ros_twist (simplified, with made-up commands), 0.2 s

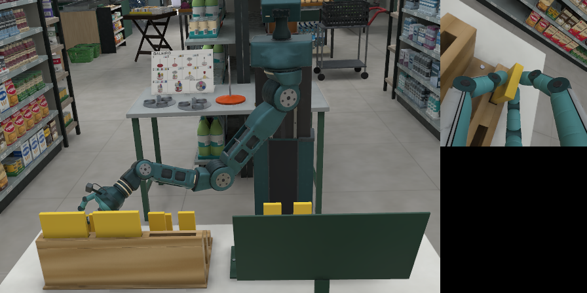R 403 -610 951, 9 -81 -57, -99 -11 0, 15, tips 0 -18 153, 13 8 152, -12 7 152. Base. Camera 1604 69 1696, -91 -17 -37, -16 99 -5

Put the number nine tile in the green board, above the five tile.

twist: {linear: {x: -0.001, y: 0.001, z: 0.013}, angular: {x: 0.00, y: 0.00, z: 0.00}}
gripper: {position: 0.000}
thumb: {thumb_x: 0.000, thumb_y: 0.062, thumb_z: -0.037}
index: {index_x: -0.064, index_y: -0.038, index_z: -0.050}
middle: {middle_x: 0.063, middle_y: -0.038, middle_z: -0.053}
cmd_vel: {linear: {x: 0.000, y: 0.000}, angular: {z: 0.00}}
